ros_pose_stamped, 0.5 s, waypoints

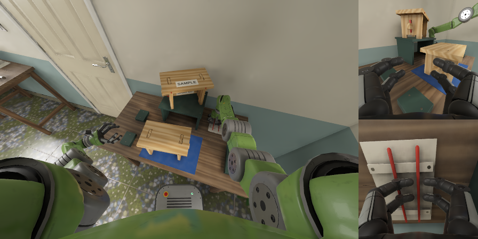R 618 -291 11, 0 0 -100, 32 95 0, 16, tips 18 -16 130, 18 16 131, -18 16 131, -18 -16 131. L 466 382 174, 45 -89 0, -89 -45 1, 56, tips 18 36 136, 18 -36 136, -18 -37 147, -18 38 146. Base. Camera 104 1 834, 55 -1 -83, -1 -100 0
right_pose: {position: {x: 0.6179, y: -0.2908, z: 0.0110}, orientation: {x: 0.165, y: 0.986, z: -0.001, w: 0.000}}
right_gripper: {position: 0.0156}
right_thumb: {thumb_x: 0.0181, thumb_y: -0.0156, thumb_z: 0.1304}
right_index: {index_x: 0.0184, index_y: 0.0160, index_z: 0.1307}
right_middle: {middle_x: -0.0184, middle_y: 0.0158, middle_z: 0.1308}
right_ring: {ring_x: -0.0184, ring_y: -0.0161, ring_z: 0.1308}
left_pose: {position: {x: 0.4660, y: 0.3818, z: 0.1742}, orientation: {x: 0.602, y: -0.371, z: 0.600, w: 0.373}}
left_gripper: {position: 0.0558}
left_thumb: {thumb_x: 0.0180, thumb_y: 0.0359, thumb_z: 0.1356}
left_index: {index_x: 0.0184, index_y: -0.0359, index_z: 0.1360}
left_middle: {middle_x: -0.0184, middle_y: -0.0374, middle_z: 0.1466}
left_ring: {ring_x: -0.0184, ring_y: 0.0376, ring_z: 0.1464}
base: {forward: 0.0000, left: 0.0000, turn_left: 0.000}

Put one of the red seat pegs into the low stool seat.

right_pose: {position: {x: 0.6183, y: -0.2913, z: 0.0101}, orientation: {x: 0.165, y: 0.986, z: -0.001, w: 0.000}}
right_gripper: {position: 0.0067}
right_thumb: {thumb_x: 0.0181, thumb_y: -0.0096, thumb_z: 0.1304}
right_index: {index_x: 0.0184, index_y: 0.0110, index_z: 0.1307}
right_middle: {middle_x: -0.0184, middle_y: 0.0108, middle_z: 0.1308}
right_ring: {ring_x: -0.0184, ring_y: -0.0111, ring_z: 0.1308}
left_pose: {position: {x: 0.4666, y: 0.3816, z: 0.1741}, orientation: {x: 0.603, y: -0.371, z: 0.600, w: 0.374}}
left_gripper: {position: 0.0559}
left_thumb: {thumb_x: 0.0185, thumb_y: 0.0353, thumb_z: 0.1357}
left_index: {index_x: 0.0184, index_y: -0.0363, index_z: 0.1364}
left_middle: {middle_x: -0.0184, middle_y: -0.0376, middle_z: 0.1467}
left_ring: {ring_x: -0.0184, ring_y: 0.0373, ring_z: 0.1466}
base: {forward: -0.0001, left: 0.0000, turn_left: 0.000}
